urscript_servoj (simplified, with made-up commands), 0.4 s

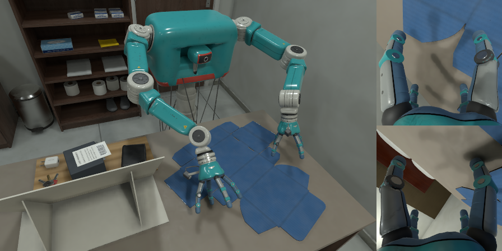R joints 75 31 -75 50 38 -39 -27, 770 -215 887, 81 -1 -58, 2 100 1, 126, tips 0 -73 123, 69 0 124, 0 72 123, -72 0 123. L joints 78 37 -75 69 -113 65 -38, 647 178 861, 42 -1 -91, -2 -100 0, 126, tips 0 73 123, 73 0 123, 0 -73 123, -72 0 124. Torso joints 409. Base. Camera 1074 -490 1531, -68 33 -65, 39 92 6
right: servoj([1.3137, 0.5381, -1.3141, 0.8779, 0.6572, -0.6817, -0.4745])
right: rq_move(0)
right: set_thumb([0.000, -0.073, 0.123])
right: set_index([0.069, 0.000, 0.124])
right: set_middle([0.000, 0.072, 0.123])
right: set_ring([-0.072, 0.000, 0.123])
left: servoj([1.3601, 0.6472, -1.3163, 1.2112, -1.9800, 1.1355, -0.6627])
left: rq_move(0)
left: set_thumb([0.000, 0.073, 0.123])
left: set_index([0.073, 0.000, 0.123])
left: set_middle([0.000, -0.073, 0.123])
left: set_ring([-0.072, 0.000, 0.124])
set_torso([0.409])
set_base([0.000, 0.000, 0.0000])

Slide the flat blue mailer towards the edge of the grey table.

right: servoj([1.2935, 0.6026, -1.3122, 1.0178, 0.6226, -0.7475, -0.4232])
right: set_index([0.078, 0.000, 0.121])
left: servoj([1.3557, 0.6584, -1.3245, 1.2698, -2.0068, 1.1435, -0.6086])
left: set_ring([-0.074, 0.000, 0.122])
set_base([0.000, 0.000, 0.0001])
